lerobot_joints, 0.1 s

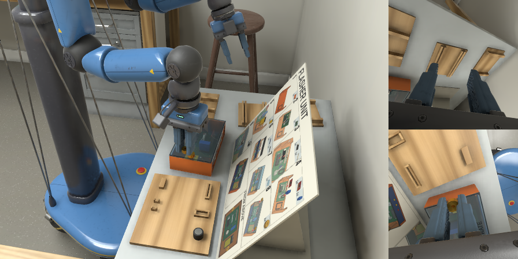R joints 24 0 108 -1 -108 -102, 399 -362 97, -1 -1 -100, -98 22 0, 16. L joints -26 3 112 0 -89 -47, 489 18 154, 39 -19 -90, 89 32 32, 46. Torso joints 755. Base. Camera 542 -1037 695, -14 77 -62, 98 18 0
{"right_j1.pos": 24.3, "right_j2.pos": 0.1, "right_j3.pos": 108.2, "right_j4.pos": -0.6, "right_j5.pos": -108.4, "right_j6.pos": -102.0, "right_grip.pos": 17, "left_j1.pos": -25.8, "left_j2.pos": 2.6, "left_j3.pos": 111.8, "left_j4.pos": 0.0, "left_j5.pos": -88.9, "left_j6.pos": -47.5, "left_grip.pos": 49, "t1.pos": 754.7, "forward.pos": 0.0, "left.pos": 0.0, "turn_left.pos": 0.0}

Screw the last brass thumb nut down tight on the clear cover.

{"right_j1.pos": 18.1, "right_j2.pos": -1.3, "right_j3.pos": 109.7, "right_j4.pos": -0.2, "right_j5.pos": -108.7, "right_j6.pos": -116.7, "right_grip.pos": 0, "left_j1.pos": -25.8, "left_j2.pos": 2.6, "left_j3.pos": 111.8, "left_j4.pos": 0.0, "left_j5.pos": -88.9, "left_j6.pos": -47.5, "left_grip.pos": 49, "t1.pos": 754.7, "forward.pos": 0.1, "left.pos": 0.1, "turn_left.pos": 0.0}
